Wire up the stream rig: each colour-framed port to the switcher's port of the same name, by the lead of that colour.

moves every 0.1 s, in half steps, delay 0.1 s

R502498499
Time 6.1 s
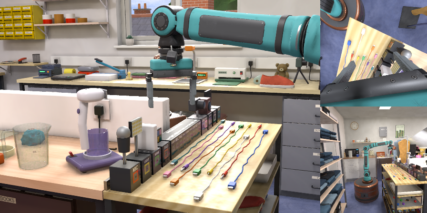C511 R509555531500600500403500477110

E506510
E521535
E540569
E558599
E567614
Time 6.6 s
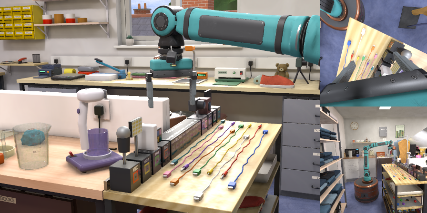C511 R508555531500600500403500477110

E563608
E548581
hold
hold
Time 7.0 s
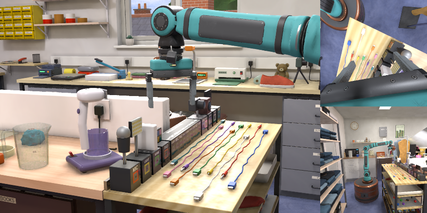C511 R508555531500600500403500477110

hold
hold
hold
hold
hold
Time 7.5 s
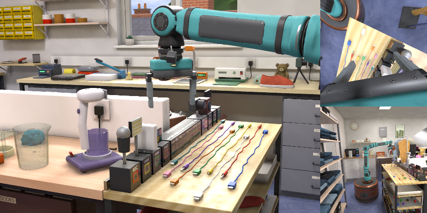C511 R508555531500600500403500477110

R523496497508498502460
R546494496514494503460
R578492494525490506460
R600492494533486510460
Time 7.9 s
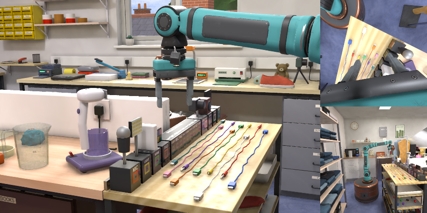C511 R512555531499600503403500476065

R618492491538482512471
R629492492542480514500
R635492491543480515500
R638492491543480516500
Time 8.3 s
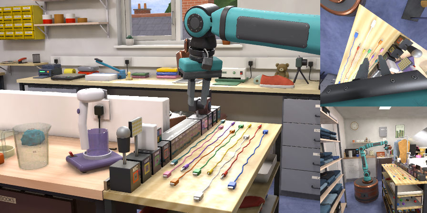C511 R529554530492597522406500467028

R638492490543480518500
R637492490542480519500
R637492489542480518500
R635492489542482519500
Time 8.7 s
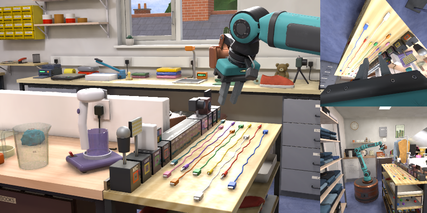C511 R550553529480589541410499457028

R626492489539482519500
R612494489535484519500
R590494491528488516500
R569496494522492510500
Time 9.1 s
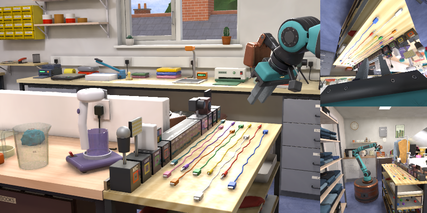C511 R569552527466576555414499448028

R542496497
hold
hold
hold
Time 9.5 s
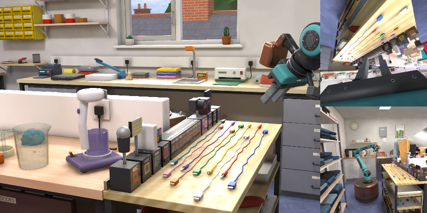C511 R575552527462571559416500446028

R500500500500500500500
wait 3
B502497502
B506491507
B512484512
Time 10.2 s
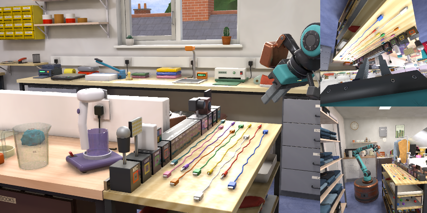C511 R576552527462571560416500446028

B518477517
B523471522
B527465527
B531459531
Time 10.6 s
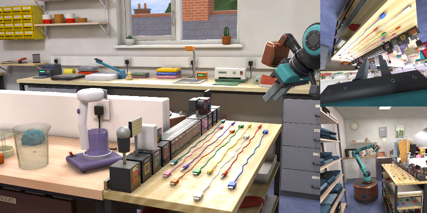C511 R578552533459571558418500442028

B535454534
B538450537
B541447540
B544444543
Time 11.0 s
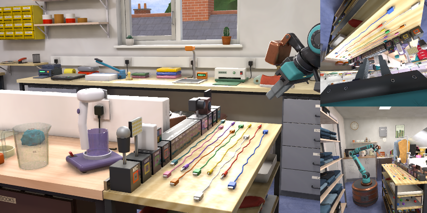C511 R584552546454571554424500435028

B547441545
B548440546
B548439547
B548439547
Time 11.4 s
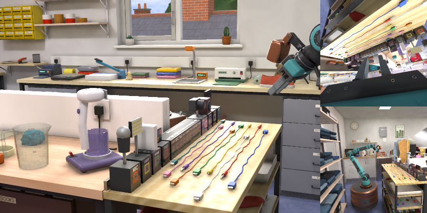C511 R588552563448571548432500426028

B547439547
B546441545
B544444543
B542447541
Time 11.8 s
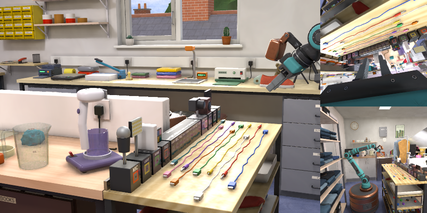C511 R591552582442571541443500418028

B539450538
B536454535
B532459531
B527464527
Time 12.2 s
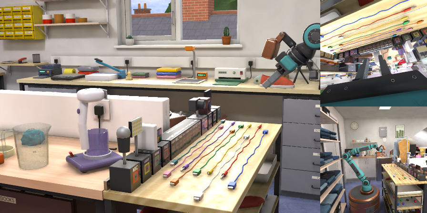C511 R591552598438571534452500412028

B522470522
B518476518
B513483513
B507490508
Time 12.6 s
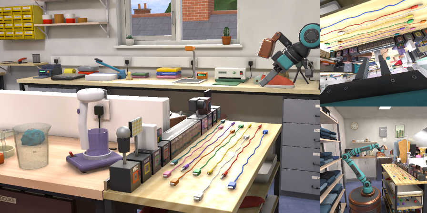C511 R591552608436571530458500409028

hold
hold
hold
hold
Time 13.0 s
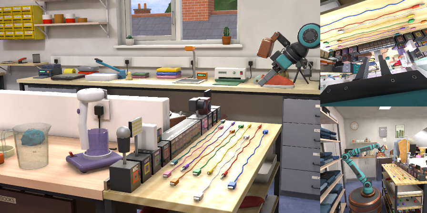C511 R590552610436571529459500409028

hold
R498506521500504500500
R496516546500510500500
R492528580500518500500
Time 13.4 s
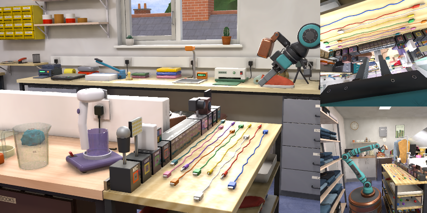C511 R590552611436571530458500409028

R488538607500526500495
R487544627500530500500
R488548638500532500500
R488550644500534500500
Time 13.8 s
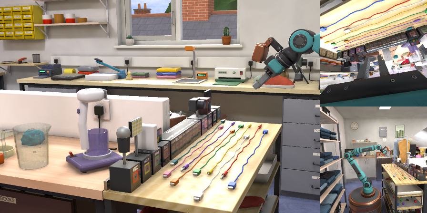C511 R589558626440571537447500415023

R488550648502534499500
R489550647502536499500
R489550648502536499500
R488550647502536499500
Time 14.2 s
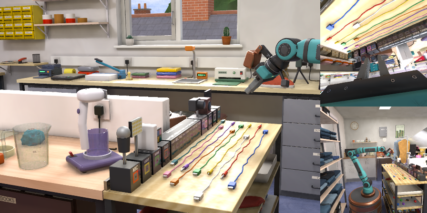C511 R587566648447571547433500425023

R490550647503534500500
R489550646503534500500
R489550645501534501500
R489550646502534501500
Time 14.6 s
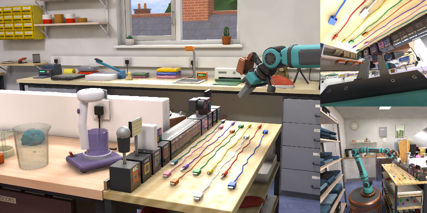C511 R585574670457571555421500439023

R490550644502534501500
R489550645503534499500
R489548644501534498500
R489548643503534499500
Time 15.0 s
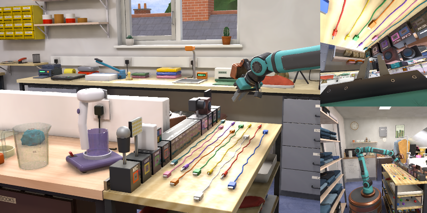C511 R583582693467571562412500453023

R489550642500534500500
R486554638502534501500
R485562632502532501500
R478574607502528501500
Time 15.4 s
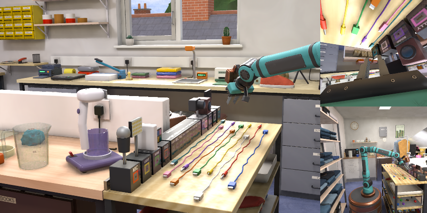C511 R582590714478571567405500470023

R475582576502522501500
R476576544
R481562522502508500500
R488538508
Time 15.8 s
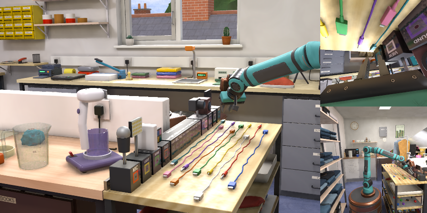C511 R578602727486571569402500481023

hold
R498506500
hold
hold
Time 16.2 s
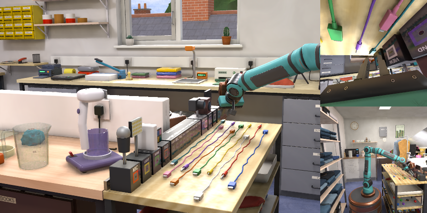C511 R577606727487571570402500482023

hold
hold
R500496498
R501494496
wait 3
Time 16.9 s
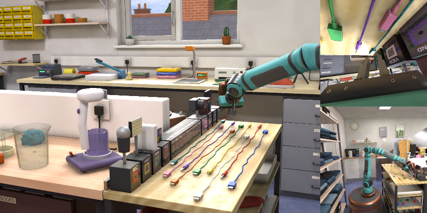C511 R577606727487571570402500482023

hold
R498514510
R494528519500502498500
R493542527
R491544527
R494536523500502500500
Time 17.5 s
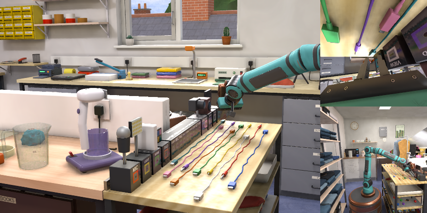C511 R576609729488571570402500482023

R497528518
R498518512
R499514506
R504508501
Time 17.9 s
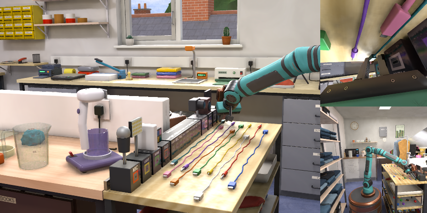C511 R575614733488571570401500483023

R509502495
R517498493
R522496492
R524498492
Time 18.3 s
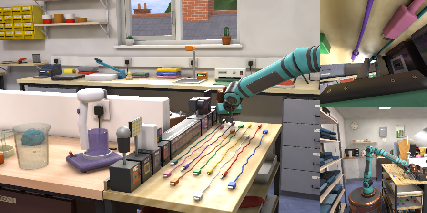C511 R576615733488571570401500483023

R521498494500500500506
R519498493
R515496495500500500506
R511496496
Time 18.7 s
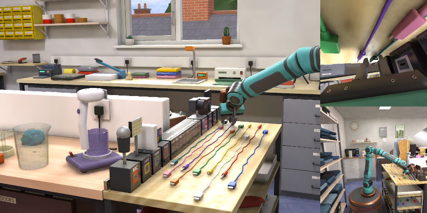C511 R579616732488571570401500483029

R507492497
R502484498
R501472496500502500507
R497466491500508500500
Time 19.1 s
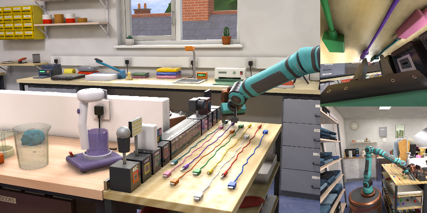C511 R581615732488571570401500483035

R495466485500514500500
R492470485500518500500
R494478485500516500500
R495484489500512500500
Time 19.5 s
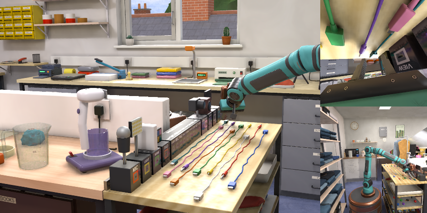C511 R580610730492571570401500488042

hold
hold
hold
hold
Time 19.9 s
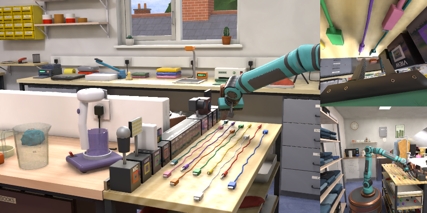C511 R579609729496571570400500493042

R501506510502502500492
R503512520502504500500
R502518528500506500500
R502520530500508500500
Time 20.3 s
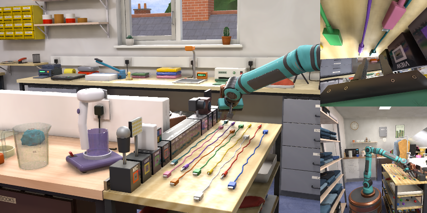C511 R579610731496571571400500495034

R503522524
R501528520
R502524512
R500518506
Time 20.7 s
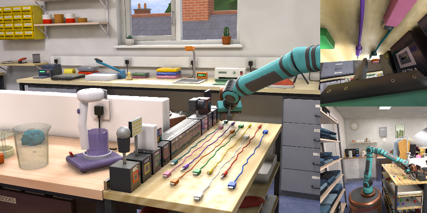C511 R580614735498571571400500498034

hold
hold
hold
R500498498500500500465
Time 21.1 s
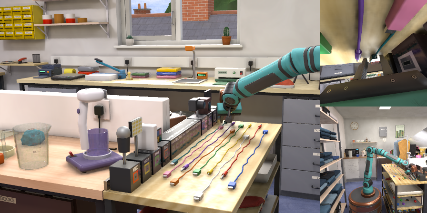C511 R580616736498571571400500498034

hold
hold
hold
hold
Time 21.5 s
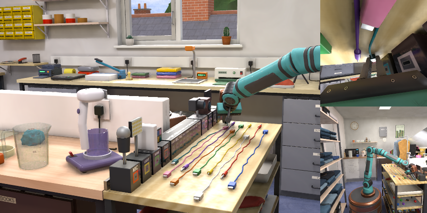C511 R579616736498571571400500498013

hold
R503492476500498500500
R505484458500496500500
R509466448500484500500
R515450454500470500500
R519442473500458500500
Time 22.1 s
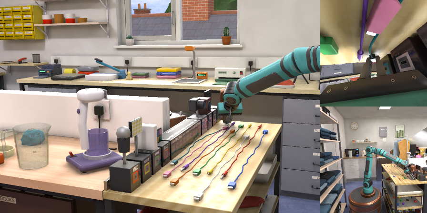C511 R580614731497571571400500496013

R521438486500450500500
R521442495500448502500
R522446501500448502500
R522454502500448500500
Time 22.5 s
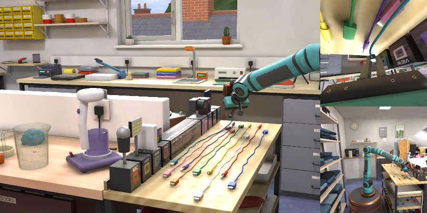C511 R583606728481571568404500473013

R522460504502448501500
R522468505502446501500
R522474505502446501500
R519480507502446501500
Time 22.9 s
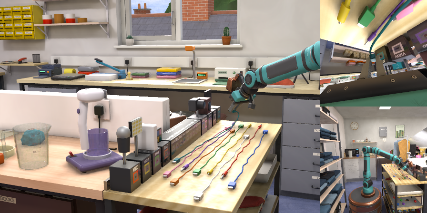C511 R586600729464571560415500448013

R515486510502444501500
R507494516502444501500
R502504521501444501500
R486520526501450501500
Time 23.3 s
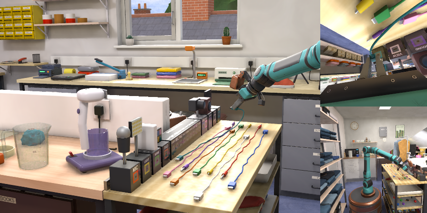C511 R589598730448571547433500426013

R472534529500456500500
R463542527500466500500
R461542524500474500500
R470532516
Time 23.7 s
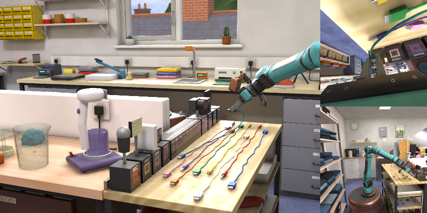C511 R586603735438571533453500412013

R478522509500490500500
hold
hold
R497498499
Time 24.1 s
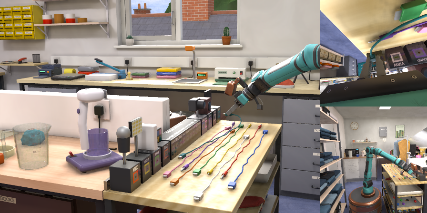C511 R582607737436571529459500409013

hold
hold
R488496503
R479496507
R475496509
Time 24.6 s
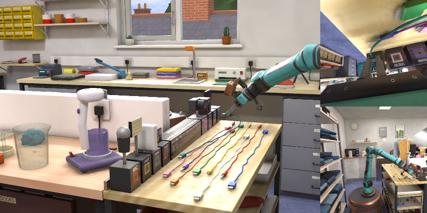C511 R581607738436571528460500408013

R479498507
R485498505
R488498503
R486498504
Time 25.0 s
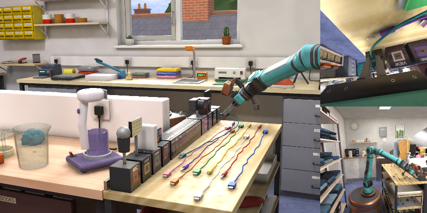C511 R578607739436571528460500409013

R483498505
R481498506501500502500
R479498507502500504500
R477498508
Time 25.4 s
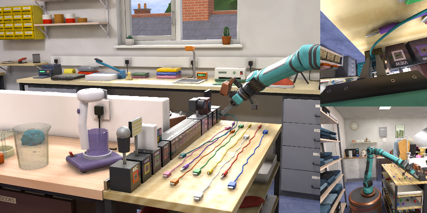C511 R576607740436571528460500408013

R475498509
R476498510
hold
R493498503
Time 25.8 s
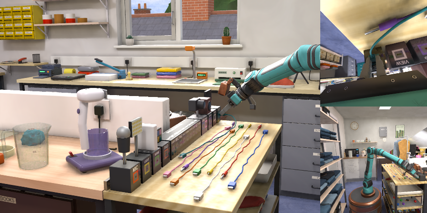C511 R574607741435571528460499408013

R502496499503500501500
R504496498
R503496497
hold
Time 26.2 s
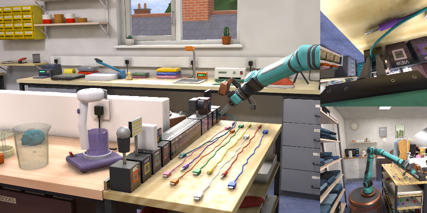C511 R574607741435571528460500408013

hold
R501496497500500500510
R501496497500500500508
hold
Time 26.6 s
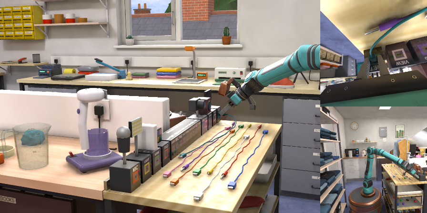C511 R574607741435571528460500408023

hold
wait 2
R508478494
R515458485500498500500
R519438459500492500500
